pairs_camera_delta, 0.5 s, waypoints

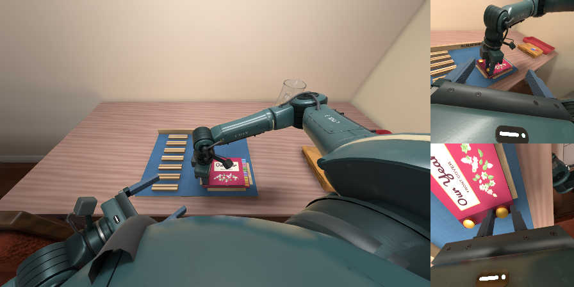R -37 132 573, 0 68 73, -16 72 -68, 35. L -122 127 361, 68 -37 63, 72 50 -49, 110. Base. Head -27 46. Camera 1332, 0 -69 -72

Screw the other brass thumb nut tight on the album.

R: position x=+0 y=-1 z=+0 rotation rx=+0.0 ry=+0.0 rz=-0.1 grip=-10 | L: position x=+0 y=+0 z=+0 | base forward=+0 left=+0 turn_left=+0.0 | head pan=+0.1 tilt=+0.0
